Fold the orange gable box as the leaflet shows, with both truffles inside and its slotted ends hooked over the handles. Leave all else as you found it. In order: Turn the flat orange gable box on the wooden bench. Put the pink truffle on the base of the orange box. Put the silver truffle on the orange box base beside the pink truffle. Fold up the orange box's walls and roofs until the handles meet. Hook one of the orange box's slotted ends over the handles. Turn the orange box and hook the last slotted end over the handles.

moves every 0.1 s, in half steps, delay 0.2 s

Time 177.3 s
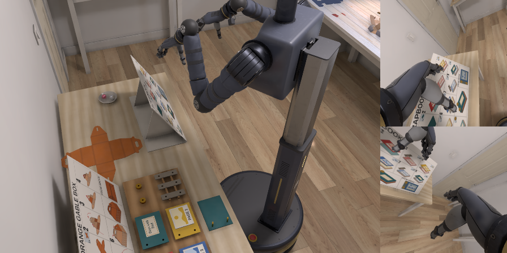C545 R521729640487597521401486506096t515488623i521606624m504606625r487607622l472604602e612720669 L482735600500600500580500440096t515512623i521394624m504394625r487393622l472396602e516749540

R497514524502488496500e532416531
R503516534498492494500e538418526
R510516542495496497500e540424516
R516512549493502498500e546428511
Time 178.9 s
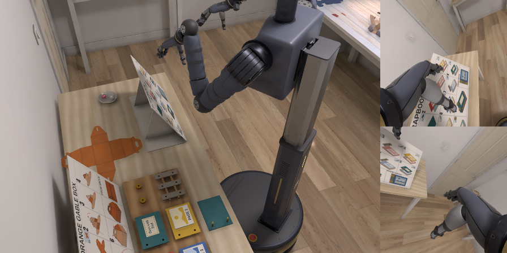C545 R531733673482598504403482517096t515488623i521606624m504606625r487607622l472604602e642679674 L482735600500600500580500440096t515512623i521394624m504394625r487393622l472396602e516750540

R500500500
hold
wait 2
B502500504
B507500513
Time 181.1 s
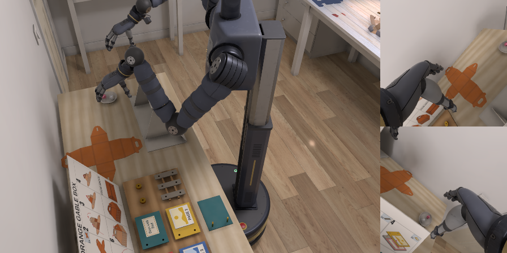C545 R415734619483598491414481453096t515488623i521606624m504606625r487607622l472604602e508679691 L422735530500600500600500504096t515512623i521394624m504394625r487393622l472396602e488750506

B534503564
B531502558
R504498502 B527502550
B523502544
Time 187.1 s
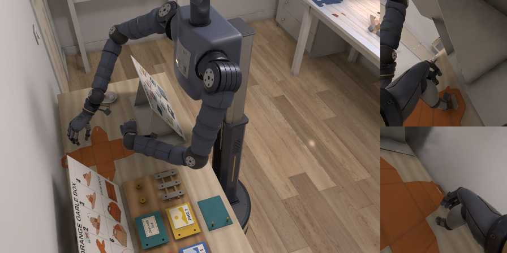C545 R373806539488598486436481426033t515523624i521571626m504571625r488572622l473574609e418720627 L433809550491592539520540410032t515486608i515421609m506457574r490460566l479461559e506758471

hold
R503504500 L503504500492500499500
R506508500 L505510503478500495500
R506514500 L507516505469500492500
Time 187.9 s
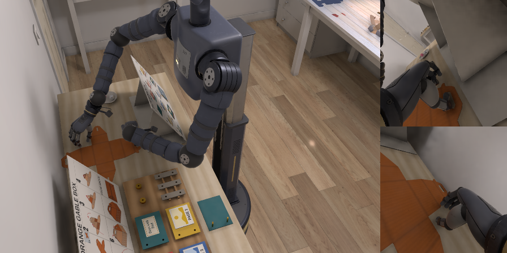C545 R375810539488598486436481426033t515523624i521571626m504571625r488572622l473574609e419722627 L434813550496598517521518404032t515486608i515421609m506457574r490460566l479461559e501757472

Lt500500501
hold
hold
R510510518498492501500 L501506486500494500500
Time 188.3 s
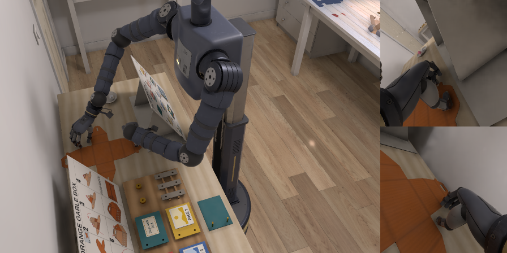C545 R375811539488598486436481426033t514523624i521571626m504571625r488572622l473574609e420723626 L435815550497599515522515404031t515485607i515421609m506457574r490460566l479461559e500757473

R524508534498482501500t502499501 L501506470500484500500t501501502
R540506550500472500500 L500504450500474500500
R551504559500462500500t501493502 L495504436500468500500t501504502
R558504561500456500500t501491502 L482506426500462500500
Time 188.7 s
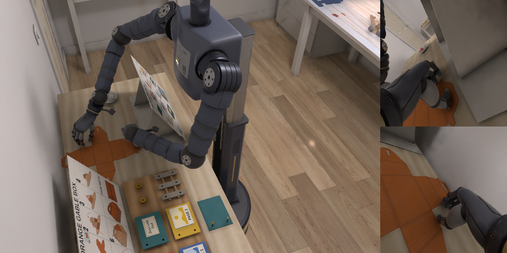C545 R378811544489598484443481420028t515528623i521571626m504571625r488572622l473574609e421722630 L434815546496599514529515406029t516483608i515421609m506457574r490460566l479461559e503758471

R560506554500454500500t501491501 L465506422500460500500t499504501
R562506544502454499500t501491501 L449506425500462500500t498505501
R562508536502456499500t502490501 L439506431500462500500t497505501e504504505
R559508526500460497500t502491501 L431506441500464500500e492504515
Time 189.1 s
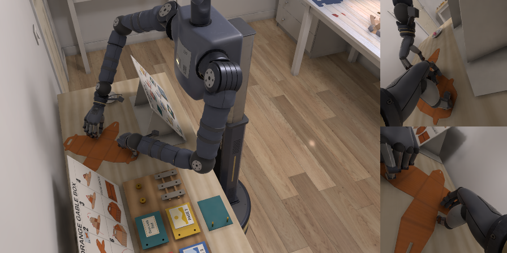C545 R391811555493598481472480406030t515526624i521571626m504571625r488572622l473574609e422714639 L429815531492599512555514417031t518484608i515421609m506457574r490460566l479461559e511758466

R557508517500462497500 L426506450500466500500t497503501
R553508510500462497500t503491501 L418508460500468500500t497502501
R548508504502464499500 L416508469500470500500
R541508499500466500500t504493501e492502488 L415508478498470501500
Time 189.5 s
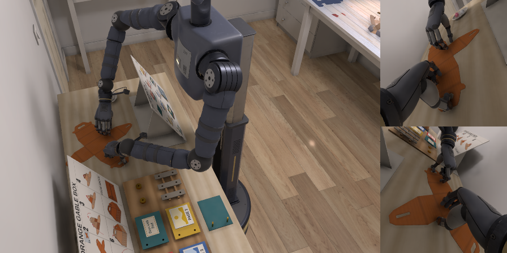C545 R403811560499598481501481402033t513523624i521571626m504571625r488572622l473574609e420709640 L414815519490599509574514435034t516487608i515421609m506457574r490460566l479461559e509758468

R536508498499468498500t505495501 L419508485498472501500t498500501
R527510498499474496500t506497501 L435506492501478502500
R519510497500482497500t507499501 L455506497501486502500t499499501
Rt508501501 L476508500
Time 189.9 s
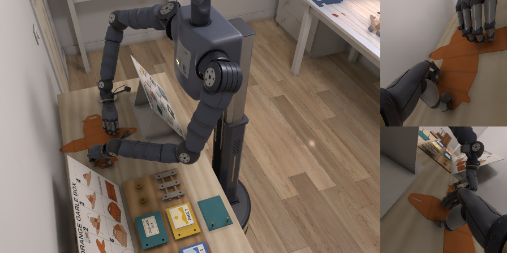C545 R411810560503598482525481405038t512518624i521571626m504571625r488572622l473574609e418707638 L396815515488599507587513452034t515488608i515421609m506457574r490460566l479461559e498757476

Rt508502500 Lt500499501
Rt508504500 L499506498498498501500
Rt508505500
Rt508505500
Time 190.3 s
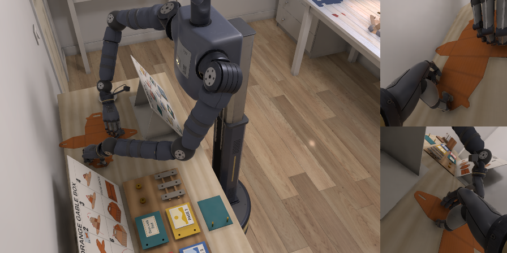C545 R412810559504598483530482406038t514518625i521571626m504571625r488572622l473574609e416707636 L392815515488599506589513456032t514486608i515421609m506457574r490460566l479461559e493756479

R506510500t507506500 Lt501500501
R504506505 L500504500
R503502510t505505500 L500500500
R497486518t503503500 L502490499t502500501
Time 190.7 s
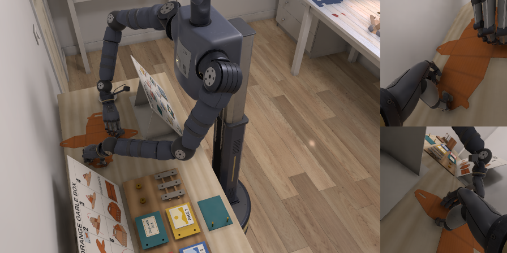C545 R412811560505598483530482406035t517521625i521571626m504571625r488572622l473574609e416707636 L392815515488599505589513456032t514486608i515421609m506457574r490460566l479461559e494756480

R489470528t501501500 L502478499
R481460543t496499500 L500470497501502502500t501500500
R476460558501500502500t495498500 L502470496500506500500t500500499
R468468570504502505500t495498500 L503474492500512500500
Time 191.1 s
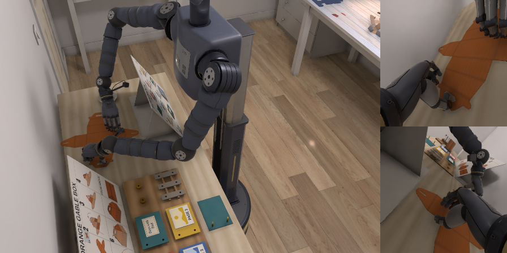C545 R410806564505598482530481406031t521525625i521571626m504571625r488572622l473574609e418704639 L392812515488599506589514456032t516486609i515421609m506457574r490460566l479461559e494756479

R466474577505506503500 L505478490502516499500
R467478581507506505500 L505482488502518499500
R468482583508506506500 L505484488500520500500
R467484584508508506500 L505486488500520500500
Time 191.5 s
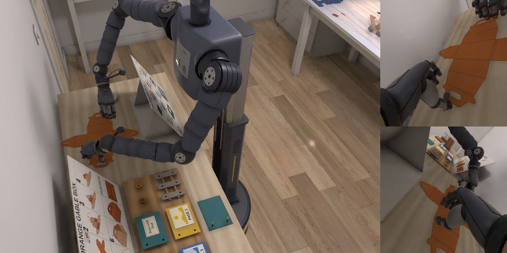C545 R404799580502599485527485405033t515523625i521571626m504571625r488572622l473574609e422696648 L393806513488599507584514448032t516486608i515421609m506457574r490460566l479461559e494755474

R467486584508508506500 L507488489500520500500
R468488583508506506500 L505490488500518500500
R468490583509506508500 L505492490500516500500
R468494580508506506500 L502494493500512500500
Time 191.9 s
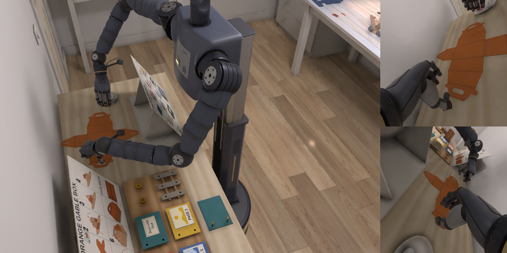C545 R396796599497599490523491403033t515523625i521571626m504571625r488572622l473574609e429691656 L394803510489599508575513436032t516486608i515421609m506457574r490460566l479461559e492752469

R469502574507506505500 L503498495502506499500
R475516563505504506500
R481528551504504505500 L500500500500502500500
R485528534
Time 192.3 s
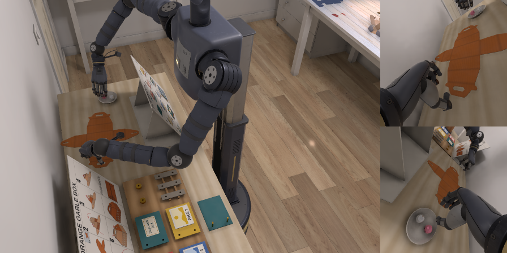C545 R388796618491600496519498402033t515523625i521571626m504571625r488572622l473574609e434690660 L395802509490599510570514430032t516486608i515421609m506457574r490460566l479461559e491751466

R491522521503502500500 L500500500500500500500
R496512511
R500502503501500502500
hold
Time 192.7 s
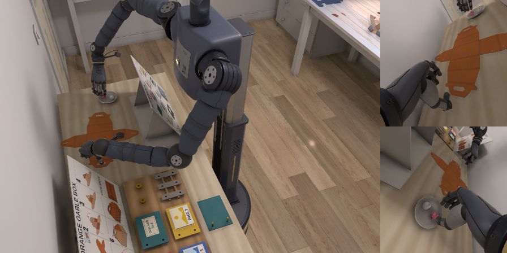C545 R386801624490600498517500401033t515523625i521571626m504571625r488572622l473574609e432693658 L395802509490599510570514430032t516486608i515421609m506457574r490460566l479461559e491751466

hold
R497514505t500505500i500495500m500497501r500496500l500496500
R495526510m500496501r500495500l500495500
R497530505t500505500i500494500m500495500r500495500l500495500
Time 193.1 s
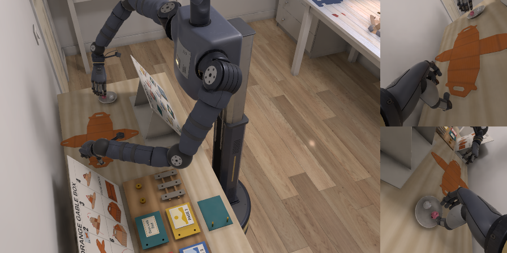C545 R386802624490599498517500401032t515524625i521570626m504570625r488571622l473573609e432694658 L395802509490599510570514430032t516486608i515421609m506457574r490460566l479461559e491751466

R498528501t500505500i500494500m500494500r500495500l500495500
R502528499t500505500i500494500m500494500r500495500l500495500
R502524499i500494500m500495500r500495500l500495500
R500514500t500500499i500499500m500494500r500495500l500495500
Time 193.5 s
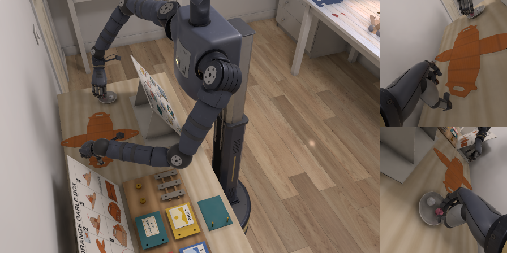C545 R385808625490599498517500401019t515530625i521563626m504564626r488565622l472567609e430697655 L395802509490599510570514430032t516486608i515421609m506457574r490460566l479461559e491751466

Rt500506498i500497499m500498499r500494500l500494500
Rt500509497m500498498l500495500
Ri500497499r500498501
Rm500497499r500501501
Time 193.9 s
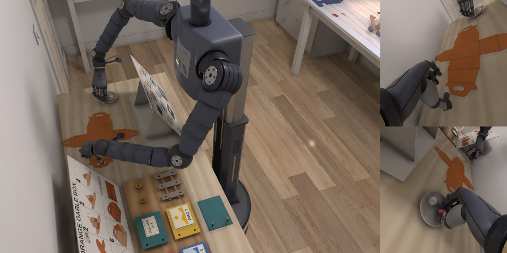C545 R385810624489599498517500401019t515528625i521561626m504562626r488559622l472560609e429699654 L395802509490599510570514430032t516486608i515421609m506457574r490460566l479461559e491751466

Rt500507499m500496499
hold
hold
hold
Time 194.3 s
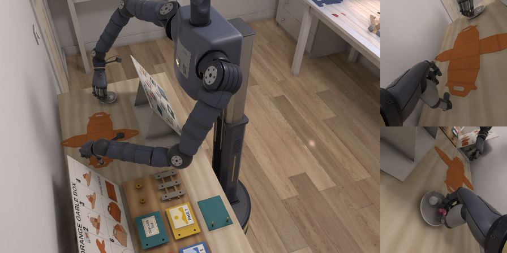C545 R385810625489599498517500402018t515530624i521562626m504563626r488557622l472558609e429699654 L395802509490599510570514430032t516486608i515421609m506457574r490460566l479461559e491751466

R501490502
R502472496
R503454473500498500500r500498499
R510450447500494500500
